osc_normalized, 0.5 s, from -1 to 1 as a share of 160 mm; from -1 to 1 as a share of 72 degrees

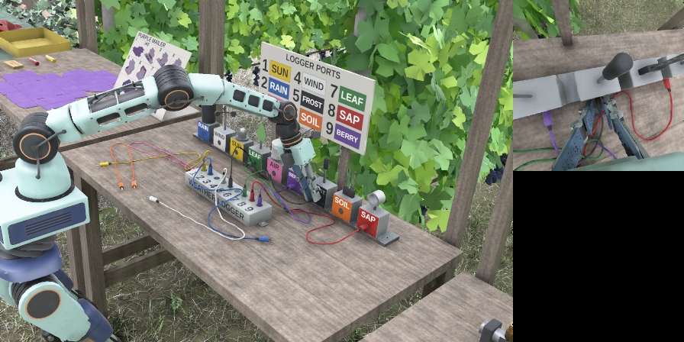R 727 -314 55, 26 -29 -92, 1 -95 31, 22. Base. Camera -453 -1362 922, 60 66 -45, 76 -65 5

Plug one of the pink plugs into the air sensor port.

[-0.059, 0.114, 0.285, 0.021, 0.005, -0.039, 0.78, 0.000, 0.000, 0.000]
